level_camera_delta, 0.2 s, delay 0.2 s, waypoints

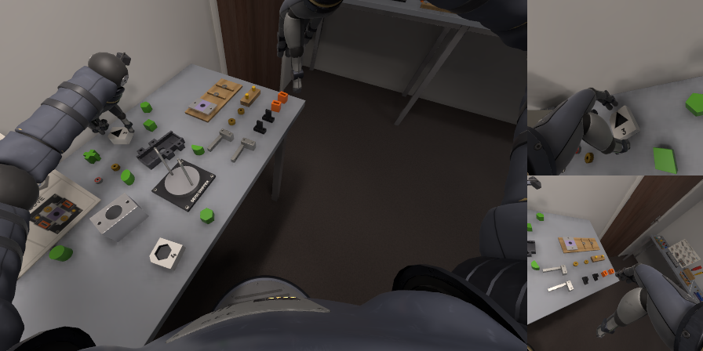R 49 219 388, 0 100 0, -15 0 99, 96, tips 15 -12 123, 21 106 124, 4 106 125, -13 107 122, -28 104 102. L -454 464 474, 0 100 0, 100 0 0, 70, tips 15 -4 124, 24 -90 125, 7 -90 125, -10 -41 66, -21 -39 60. Base. Camera 505, 0 84 55, 100 0 0

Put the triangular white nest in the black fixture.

R500500500 L500520501500500501501t500500500i500500500m500500500r500500500l501500500 B500500499
